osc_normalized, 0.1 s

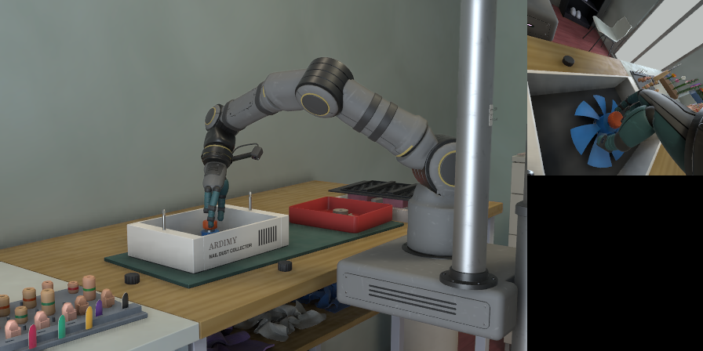R 471 175 72, 0 0 -100, -45 89 0, 32, tips 13 12 104, 11 75 105, 6 37 62. Base. Camera -517 1225 385, 63 -76 -15, -77 -63 -1

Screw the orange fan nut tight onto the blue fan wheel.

[0.007, 0.008, -0.004, 0.000, 0.000, 0.000, 0.30, 0.000, 0.000, 0.000, 0.004, -0.011, 0.006, 0.000, 0.000, 0.000, 0.000, 0.000, 0.000]
